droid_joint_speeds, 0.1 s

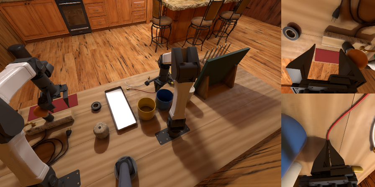R joints -19 19 109 54 89 55, 363 -364 12, -1 2 -100, 96 27 0, 3. L joints 12 25 74 82 91 13, 389 221 120, -1 2 -100, -1 100 2, 75. Camera -90 -32 641, 58 -27 -77, -41 -91 0

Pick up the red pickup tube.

[0.00, -0.03, 0.03, -0.03, 0.00, -0.02, 1.00, 0.00, 0.00, 0.00, -0.01, -0.04, -0.07, 0.55]
